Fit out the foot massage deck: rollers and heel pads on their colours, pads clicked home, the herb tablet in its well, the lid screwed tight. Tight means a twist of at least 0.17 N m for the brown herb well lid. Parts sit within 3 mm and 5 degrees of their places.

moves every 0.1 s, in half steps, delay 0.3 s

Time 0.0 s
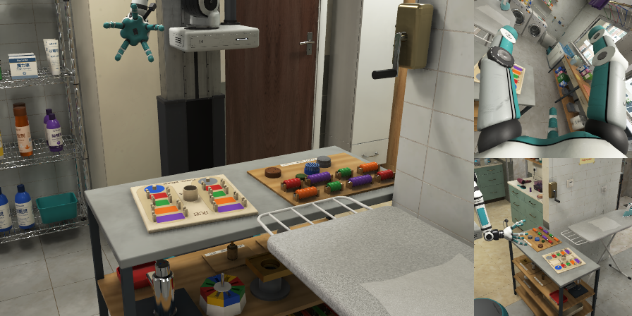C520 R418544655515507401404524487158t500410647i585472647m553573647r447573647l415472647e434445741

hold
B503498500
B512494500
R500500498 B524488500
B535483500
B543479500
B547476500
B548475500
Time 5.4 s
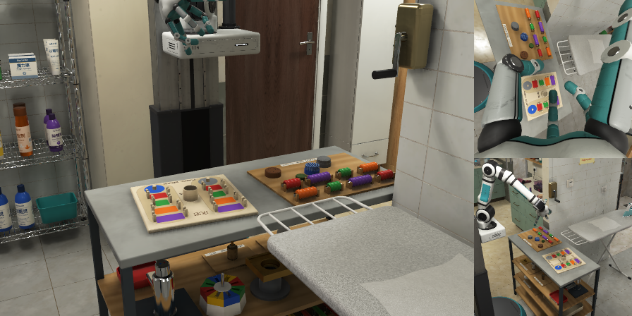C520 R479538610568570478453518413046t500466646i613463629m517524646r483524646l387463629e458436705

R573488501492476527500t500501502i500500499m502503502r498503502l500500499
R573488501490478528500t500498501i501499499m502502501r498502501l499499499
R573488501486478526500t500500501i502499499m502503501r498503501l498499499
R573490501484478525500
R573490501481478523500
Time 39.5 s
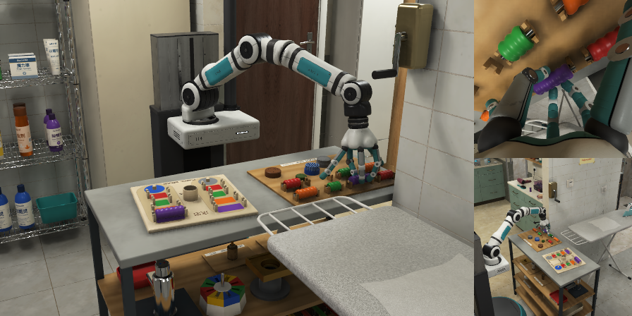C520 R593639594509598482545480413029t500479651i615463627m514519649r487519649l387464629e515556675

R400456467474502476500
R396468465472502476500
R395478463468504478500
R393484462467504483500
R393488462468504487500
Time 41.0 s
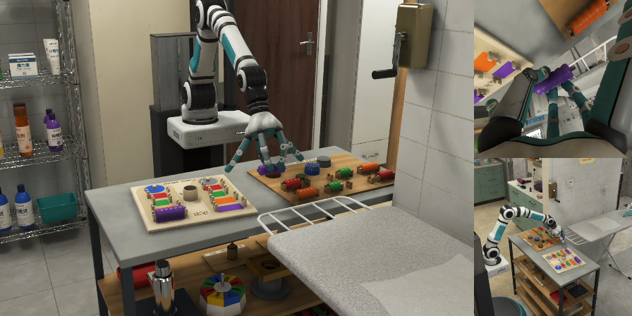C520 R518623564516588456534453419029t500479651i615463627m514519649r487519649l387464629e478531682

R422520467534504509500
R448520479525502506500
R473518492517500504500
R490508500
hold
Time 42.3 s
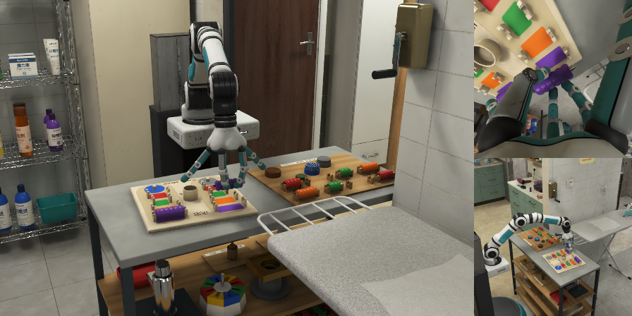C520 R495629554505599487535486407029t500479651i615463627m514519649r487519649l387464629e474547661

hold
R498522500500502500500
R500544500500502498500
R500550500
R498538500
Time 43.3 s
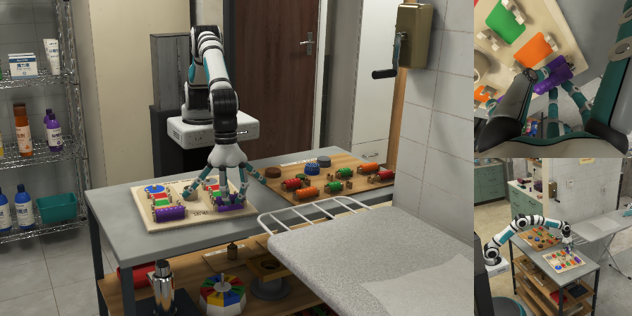C520 R495641554506599487534486407029t500479651i615463627m514519649r487519649l387464629e475550659

R498500500
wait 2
Rt500509497m499497499r501498499l498499498
Rt500503499m500499500r500499500l499500499
Rt500499500m500501500r499500500l500501500
R500496502r499500500l501500501
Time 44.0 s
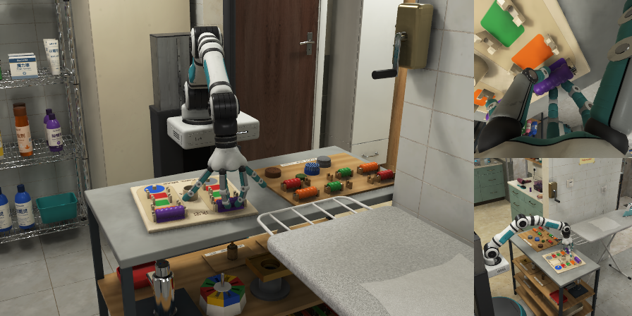C520 R495643554506599487534486407029t500479651i615463627m514519649r487519649l387464629e475550658

R498490502t500499500m501501500r499501500
R498480502t500499500r499501500l501500501
R498466502t500497499m502502499r498503499l500500501
R502452502496500499500t500495498i499500501m503504499r497504499
R518446509486500498500t500494496m504505498r496504498
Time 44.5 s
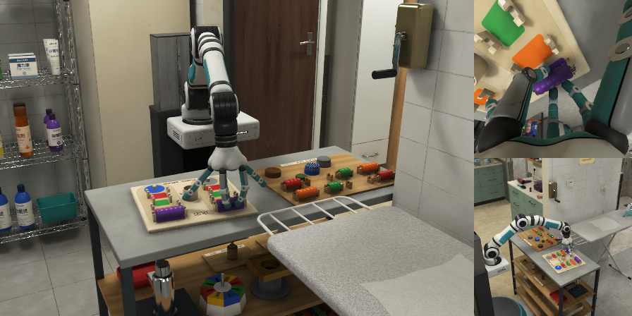C520 R495641554506599487534486407032t500477652i615463627m515520649r486520649l387463629e475549659

R535446517475498498500t500495497i499501502m504506499r496505499
R552456524469498495500t500498498m502503499r498503499
R563468527464496491500t500500499m501500500r499500500
R565478527462496490500i499500501m499498500r501498500
R567484528464496487500
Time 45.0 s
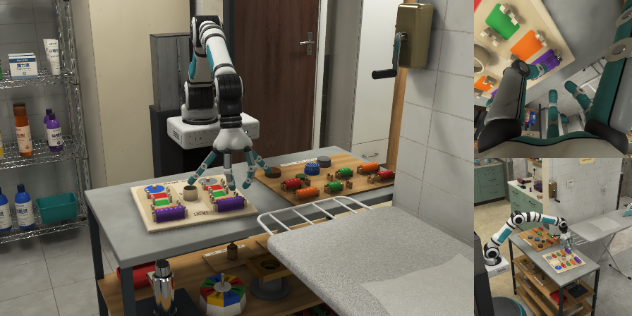C520 R500629556508596474534473410046t500471648i615463627m518526647r482525647l387464629e475542666

R569488528468496487500m498498500r502498500
R569492526476494487500
R569494526491494491500
R568496524506494497500
R570498522521494503500
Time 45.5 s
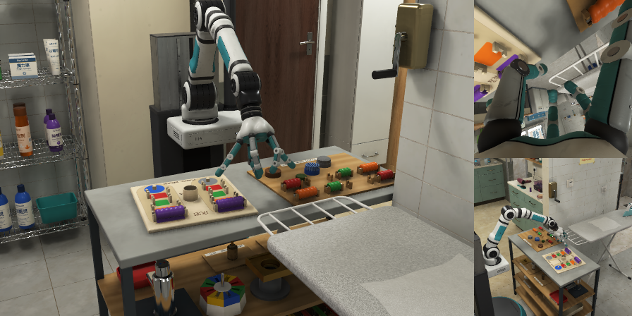C520 R521624563519581445533442426042t500471647i613463629m517524647r483523647l387464630e478530684

R570502522531494507500
R570506522536496511500
R568510520537496515500
R559516517535496517500
R549520515533496515500
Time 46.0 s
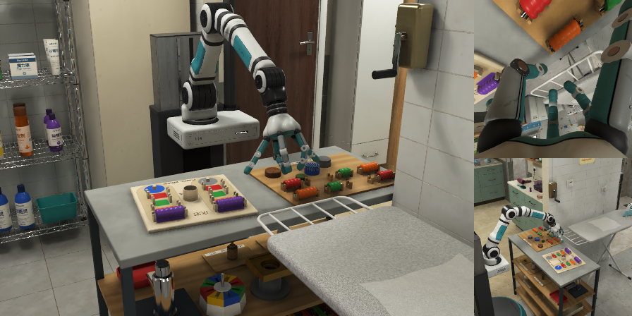C520 R540625569518591462538458418041t500471647i613463629m517523647r483523647l387464630e486535679

R530518510524496513500
R513514504513498508500
R500506502507500503500
hold
hold
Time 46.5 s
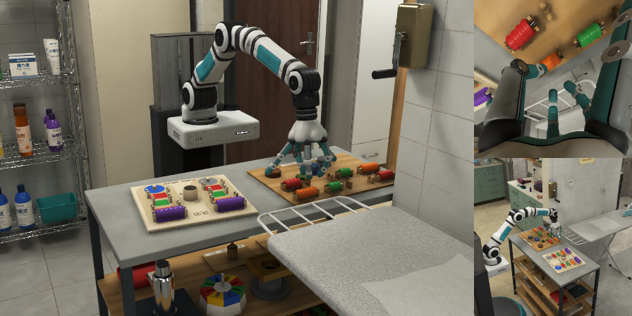C520 R551630573507599486544485412041t500471647i613463629m517523647r483523647l387464630e497548668

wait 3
R496498501
hold
hold
R498498500
hold
R498502500
R498524500
R498548500
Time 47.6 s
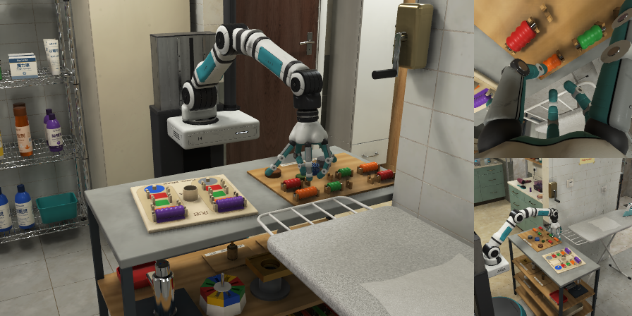C520 R551631573506599488544486411041t500471647i613463629m517523647r483523647l387464630e497549667

R498556502
R498546502
R496530503
R496520503
hold
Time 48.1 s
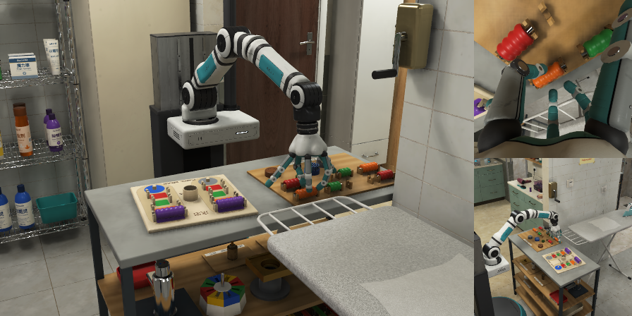C520 R551641573506599488544486411041t500471647i613463629m517523647r483523647l387464630e498551666

R498500500
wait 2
Rt500505501i502499498m498497500r502497500l498499498
hold
Rt500505501i502499498l498499498
Rt500505500i502499497m498497500r502497500l498499498
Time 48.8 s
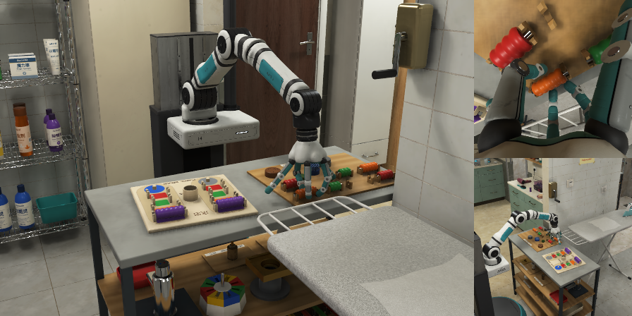C520 R551644573506599488544486411041t500471647i613463629m517523647r484523647l387464630e498552665

Rt500505500i502499497m498497500r502497500l498499497
Rt500505500r502497500l498499497
Rt500506500i503500497m498497500r502497500l498499497
Ri503500497l497499497
Rt500506499m498497500r501497500l497499497
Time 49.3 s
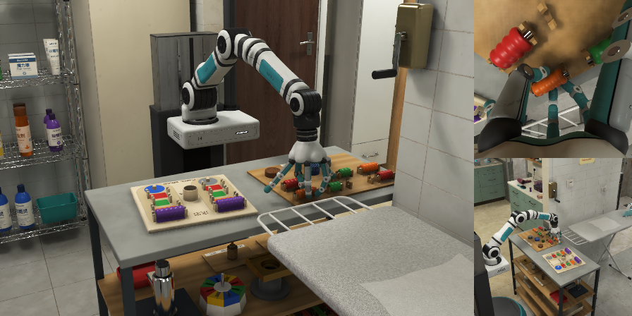C520 R551644573506599488544486411030t500478649i613463628m514519647r486519647l386463627e498552665

Rt500506499
Rm499497500r501496500l498500497
Rt500507499l498500497
hold
R498492500
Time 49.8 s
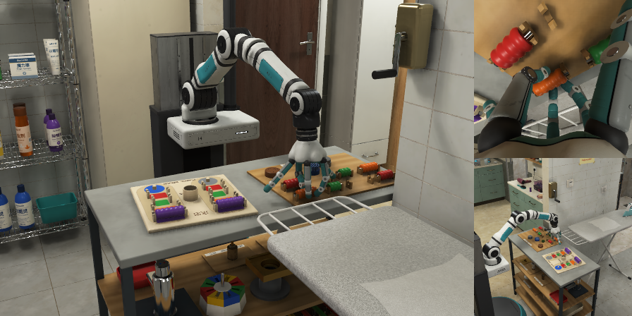C520 R551644573506599488544486411029t500479651i613464629m513519648r487519649l384462626e498552665

R498480500
R496456499498500498500
R490438500493500497500
R463436497487500492500
R436442491476502487500
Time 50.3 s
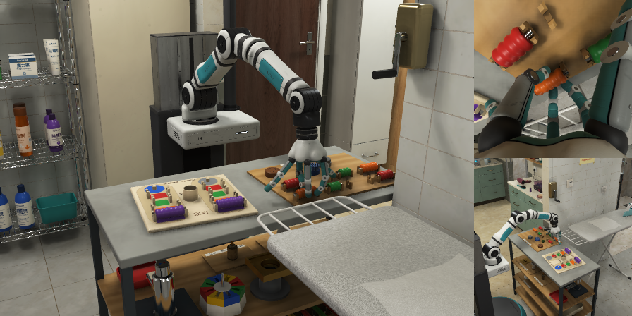C520 R551641573506599488544486411028t500479652i613464629m513519649r487519650l386463628e497550666

R415454487470502486500
R409466485468502487500
R405478484466504489500
R405482484464506491500
R405486484463506493500
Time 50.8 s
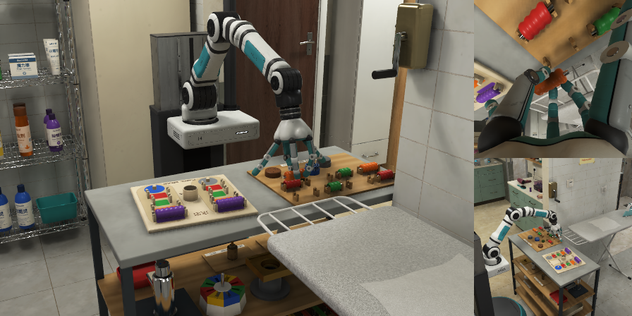C520 R537627570515594469541465416028t500480652i613464629m513519649r487519650l386463628e485535678

R405488484463506495500
R405492484470506501500
R406492482478506503500
R406494480493506509500
R404494480510506511500
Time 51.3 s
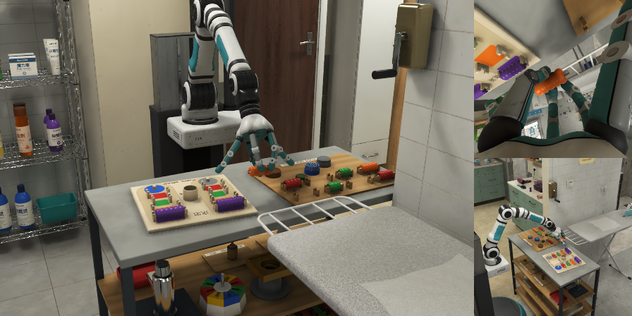C520 R512623564519577439534437430028t500480652i613464629m513519649r487519650l386463628e474527689

R404496478524506513500
R406498478532506511500
R406500478536506511500
R406502478536504509500
R406506478537504507500
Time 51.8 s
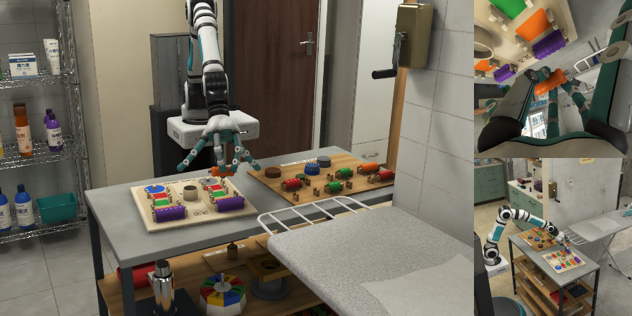C520 R487622559509582443536444425028t500480652i613464629m513519649r487519650l386463628e468529685

R408510478537504503500
R416514480536504501500
R431518484535502501500
R456520490526500500500
R477516497516500500500
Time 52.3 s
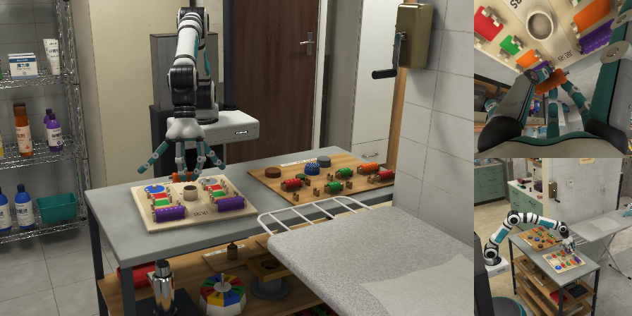C520 R462625553503596474536474410028t500480652i613464629m513519649r487519650l386463628e461541666

R492508501
hold
hold
R500496502
hold
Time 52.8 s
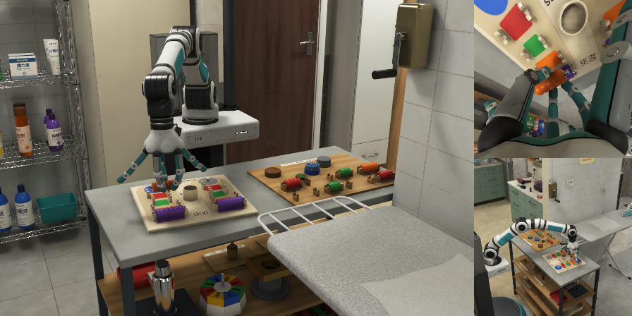C520 R453629552503600491535490407028t500480652i613464629m513519649r487519650l386463628e459550658

hold
hold
R502496502
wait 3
R501522504
R501544504500498500500
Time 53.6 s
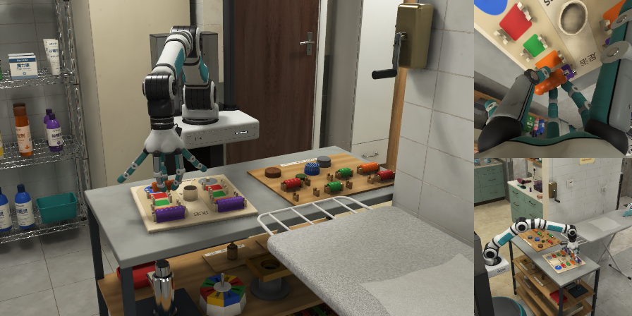C520 R453629552503600491535490407028t500480652i613464629m513519649r487519650l386463628e459550658

R502550502
R500540502
R500530502
R500522502
R500514502
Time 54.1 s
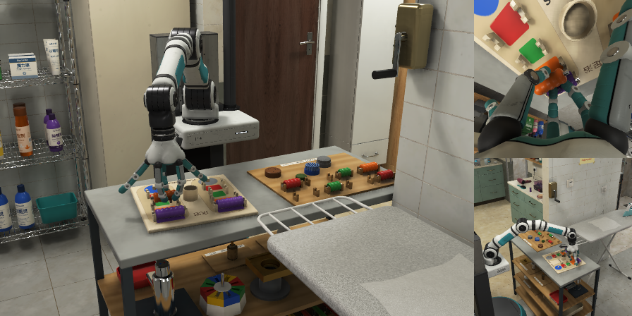C520 R454637552503600491536490407028t500480652i614464629m513519649r487519650l386463628e459551657

R500508502
hold
R500500502
hold
hold
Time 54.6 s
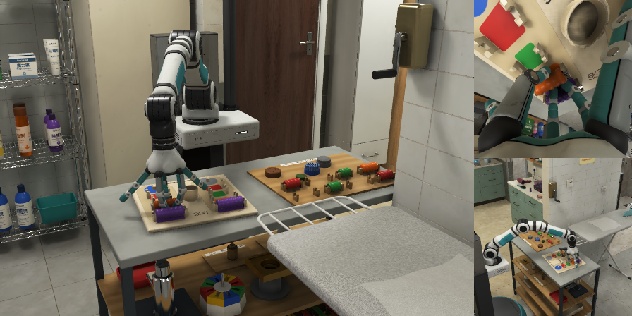C520 R454643552503600491536490407028t500480652i614464628m513519649r487519650l386463628e459552656

Rt500510496i502499498m500498499r501497499l498499498
Rt500503499i501500499m500499500r500499500l499500499
R498496502t500499500i500501500m501500500r499500500l499500500
R500494502i499500501r499500500
R500486502t500499500m501501500r499501500
R502474502t500499500
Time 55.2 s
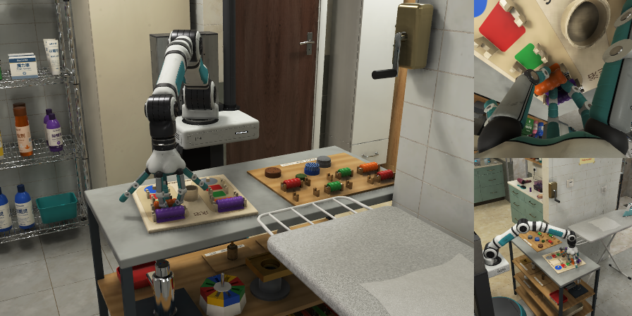C520 R454643552503600491536490407030t500479652i614464628m513520650r486520650l385463627e459552656

R507454505498500500500t500497499m502503499r498502499
R520440513494500501500t500496497m503503498r498503498l500499500
R551446527486498500500t500495496m503504498r497504498
R581460540478498499500t500495496m504505498r496505498l501500500
R595470550472500500500m504504499l501500501
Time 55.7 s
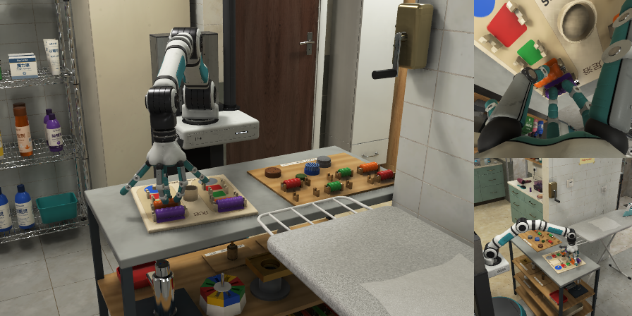C520 R456634553503599489536488407036t500475651i613463629m515522648r485521649l386463628e460548659

R599476552471500498500m502502500r499502499
R599484550471498494500t500500499r500500499
R599488550473496492500m499498500r501498500
R597488550472496490500m498498500r501498500
R597490550472496488500m498497500r501498500
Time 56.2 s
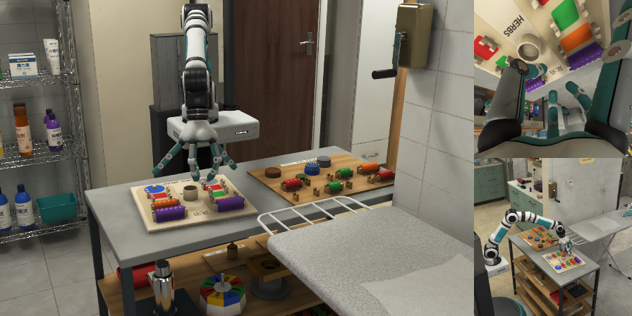C520 R480627564505593465536466413046t500471647i613463629m519527647r482525647l387463629e468531680

R597492550473496484500
R599494550475496482500
R596494548479494481500
R596496548483492482500
R598496546491492483500
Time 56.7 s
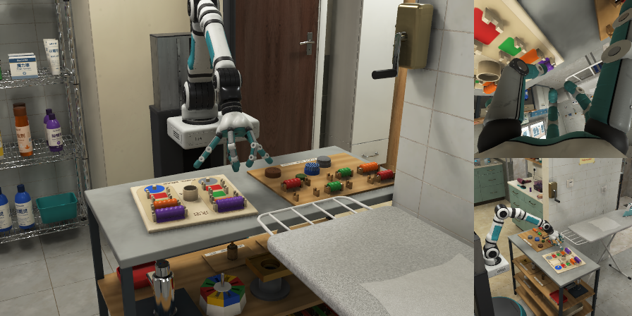C520 R507624576516580443533441427042t500471646i613463629m517524647r483523646l387463629e472524697

R598496548500494486500
R598496548504494487500
R600496548506492487500
R600498546506492489500
R598500546509492491500
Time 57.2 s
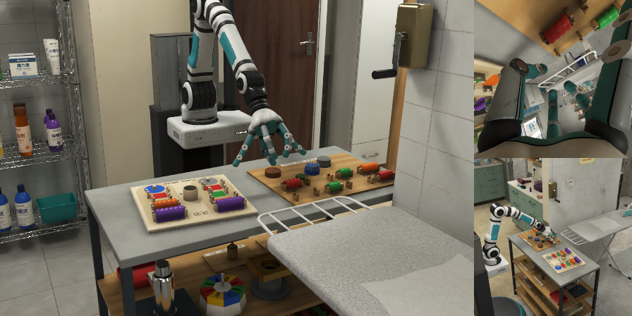C520 R531623587529573439529432432042t500471646i613463629m517523647r483523646l387463629e474523702

R598500548516492496500
R600498548522494501500
R600500546525494506500
R600500546526494512500
R598500546524496515500
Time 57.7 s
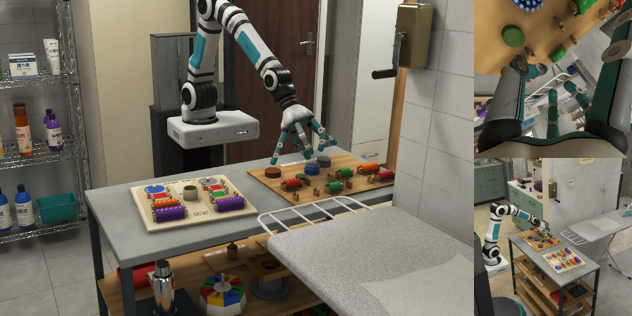C520 R561624601538578450529439426042t500471646i613463629m517523647r483523646l387463629e482524701

R598502544523498517500
R598506544523498519500
R598510544521498521500
R589512539517498522500
R574514533515500522500
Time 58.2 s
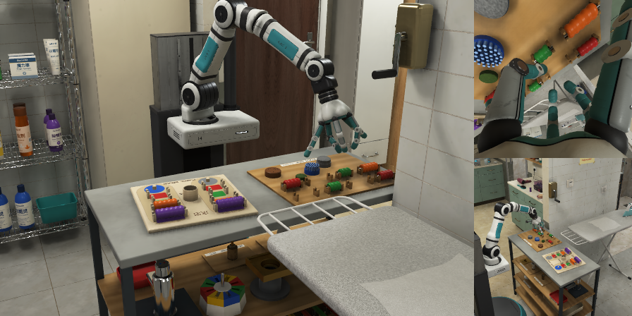C520 R588625613526592470539462416042t500471646i613463629m517523647r483523646l387463629e499532694

R548514523513500516500
R524514513508500511500
R507506505
hold
hold
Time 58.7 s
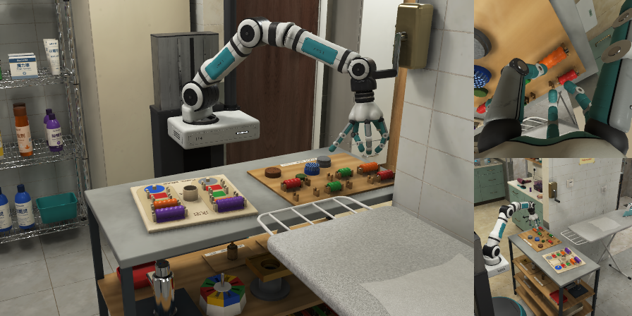C520 R605630621509598483544481412042t500471646i613463629m517523647r483523646l387463629e517547688

hold
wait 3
R496498499
hold
hold
hold
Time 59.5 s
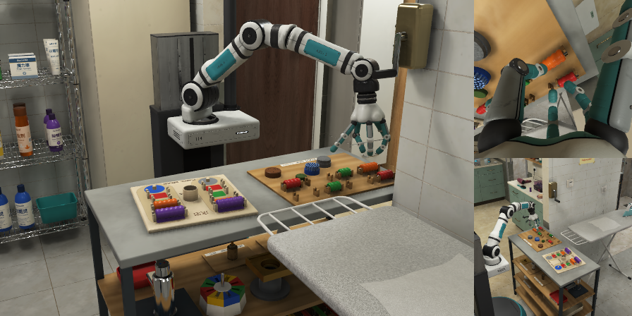C520 R605630621509598483544481412042t500471646i613463629m517523647r483523646l387463629e517547688

R498526502
R498552500
R498558500
R496544501
R496530501
R498518500
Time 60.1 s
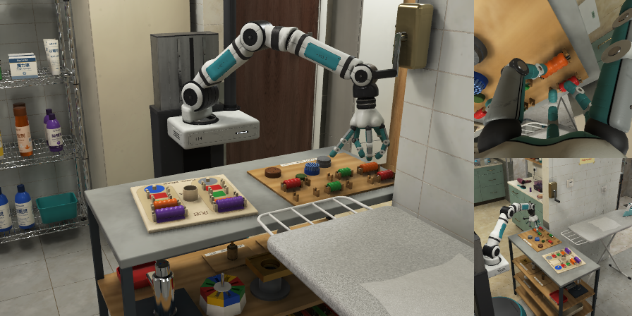C520 R605636621509598483544481412042t500471646i613463629m517523647r483523646l387463629e518549687

hold
hold
hold
hold
Rt500505501i502499498m498497500r502497500l498500498
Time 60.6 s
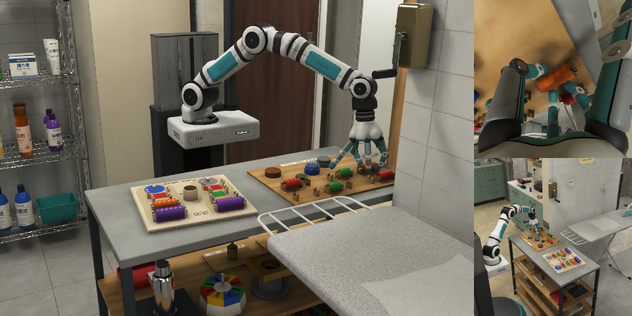C520 R605644621509598483544481412042t500471646i613463629m517523647r483523646l387463629e519550686

hold
Rt500505501i502499498l498500497
Rt500505500i502499497m498497500r502497500
Rt500505500i502499497m498497500r502497500
Rt500505500i502499497m498497500r502497500l497499497
Rt500506500i503499497m498497500r502497500l497499498
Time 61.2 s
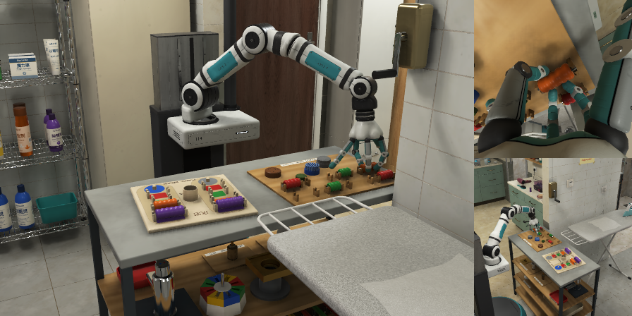C520 R605644621509598483544481412034t500476648i615463627m515521647r485521646l387464629e519550686

Ri503500497m498497500
Rt500506499m498497500r502497500l498499498
Rt500506499i502499497m498497500l498499497
Ri500500499m498497500r502497500
Rt500506499i498500501r502497500l498499497
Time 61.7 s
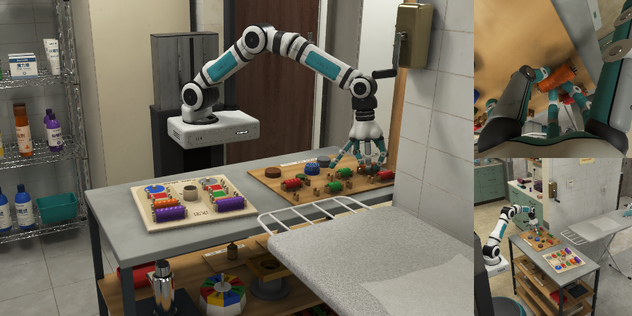C520 R605644621509598483544481412030t500479650i616463626m514519648r486519648l387463629e519550687

hold
R498490500
R498476498
R493452497498500498500
R483434494497500494500
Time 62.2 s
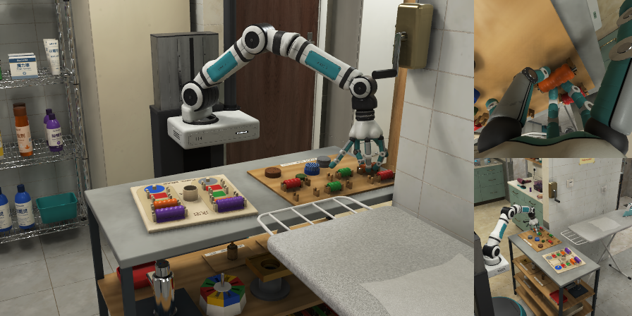C520 R605644621509598483544481412029t500479651i612463629m513519649r487519649l387463629e519550687

R453434483492500487500
R422446467487500478500
R403458458482500474500
R398470457478502475500
R398480457476502477500
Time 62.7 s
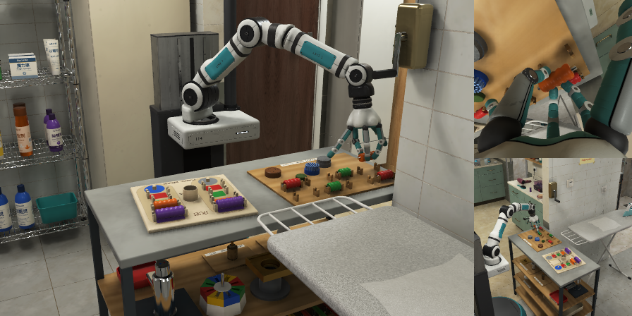C520 R599631618515596479543474413029t500479651i612463629m513520650r487519649l387463629e508539691

R398484457477502479500
R398486455475504482500
R398488455471506484500
R398490457472506490500
R398492457477506495500
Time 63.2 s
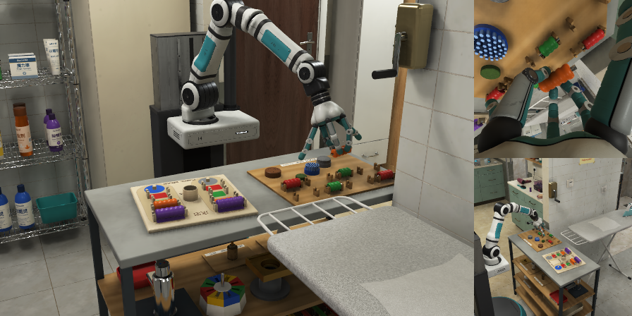C520 R573624605535584460533449421029t500479651i612463629m513520650r487519649l387463629e487526699

R400494452486508502500
R399494450496508511500
R399494450507508519500
R399494450518508524500
R399498450524506523500
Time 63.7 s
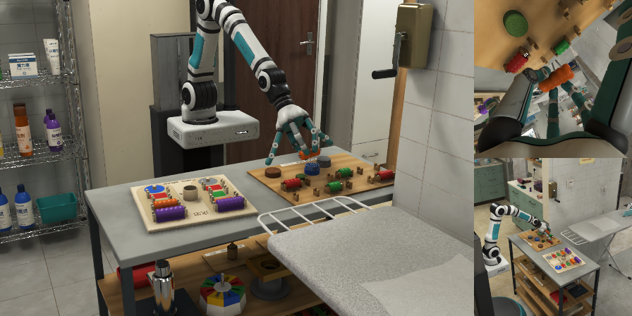C520 R547622593536573443526433431029t500479651i612463629m513519650r487519649l387463629e477523702

R399500450526506522500
R399500450527506520500
R399502450529504518500
R399506450531504516500
R404510452530504514500
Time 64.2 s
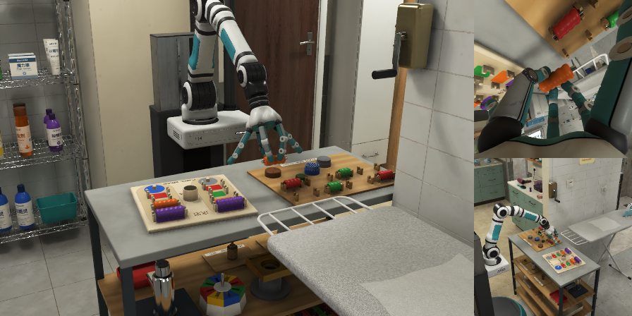C520 R520622580518588456534453419029t500479651i612463629m513519650r487519649l387463629e475526692

R413514457530504512500
R426518465527502508500
R450518475521502505500
R474516488512502502500
R490508498506500501500
